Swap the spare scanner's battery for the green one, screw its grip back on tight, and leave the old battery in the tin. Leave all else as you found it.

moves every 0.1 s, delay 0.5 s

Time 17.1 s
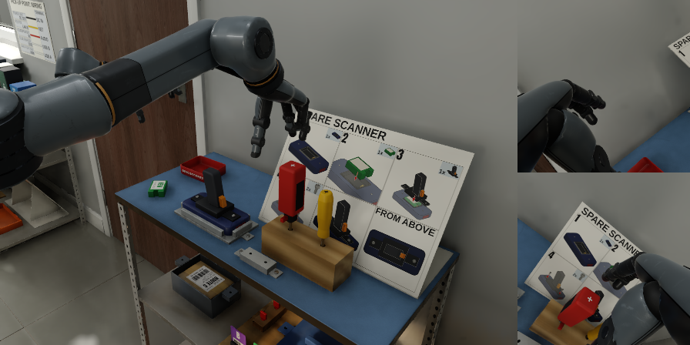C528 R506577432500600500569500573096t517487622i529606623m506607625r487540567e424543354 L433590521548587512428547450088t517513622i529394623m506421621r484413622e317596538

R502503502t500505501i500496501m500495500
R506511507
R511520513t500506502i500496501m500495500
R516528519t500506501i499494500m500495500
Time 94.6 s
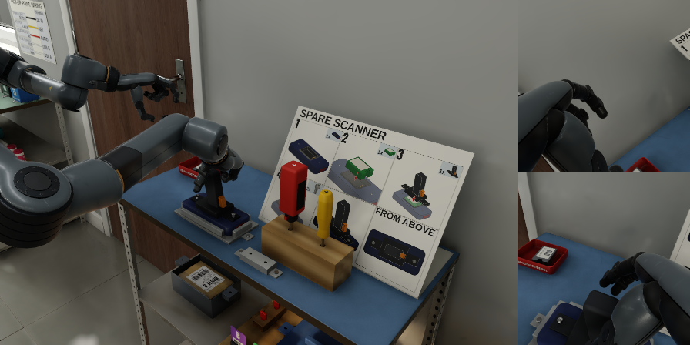C528 R471622479467590528566500575081t517498624i528595625m506595625r487540567e421574371 L435593524548587511428547449041t517493617i527415619m506457575r487460567e321575558

R532466474493501493500
R533467473493501492500e508475494
R531470470493501492500e506477493
R530474467493501492500e504479492
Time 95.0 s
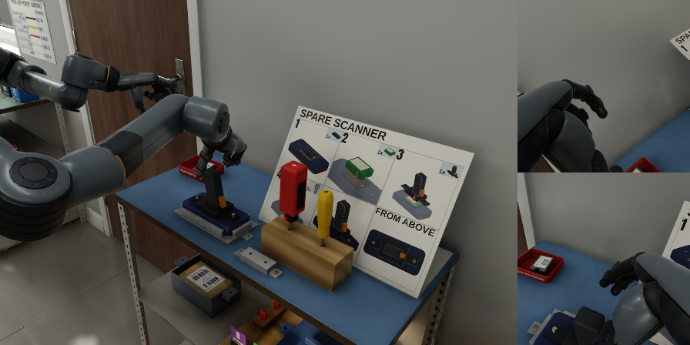C528 R474609476470592527566499575081t517498624i528595625m506595625r487540567e423569369 L435593524549587511428547449041t517493617i527415619m506457575r487460567e321575558

R529478462492501492500
R528482459492501492500
R526484460493501493500
R523486464494501494500
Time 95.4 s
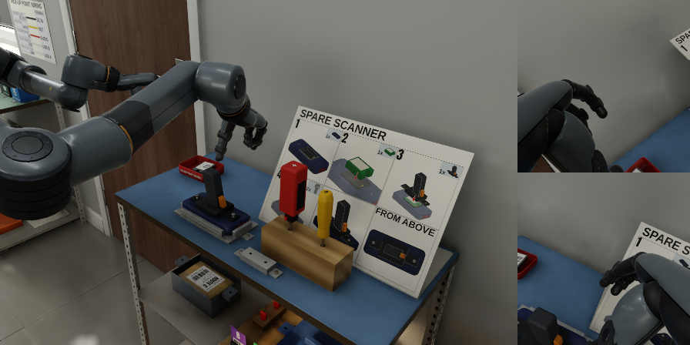C528 R487594465480596518567500574081t517498624i528595625m506595625r487540567e427559366 L435593524548587511428547449041t517493617i527415619m506457575r487460567e321575558

R518490472495501495500
R512493480497501496500
R506496490
R502499497499500499500
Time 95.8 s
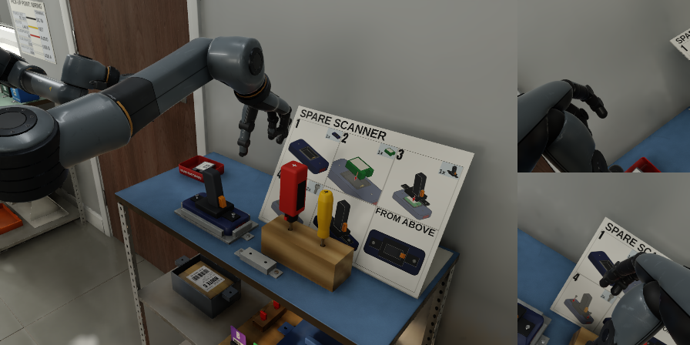C528 R500585449492599507569500573081t517498624i528595625m506595625r487540567e427551362 L435593524548587511428547449041t517493617i527415619m506457575r487460567e321575558

hold
hold
hold
hold
